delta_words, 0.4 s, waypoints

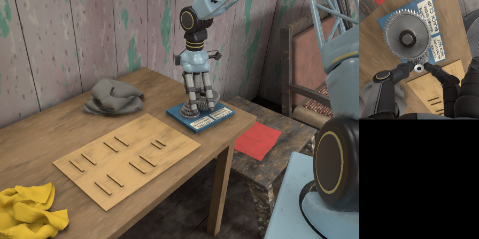R 71 614 1057, 1 100 0, 28 0 -96, 22, tips 0 -24 176, 30 124 158, 0 21 178, -30 123 159. Camera 1483, 3 57 82, 100 -5 0

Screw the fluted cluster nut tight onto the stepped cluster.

R left 1 cw 42 close 17t500511496i500487511m500482493r500488510
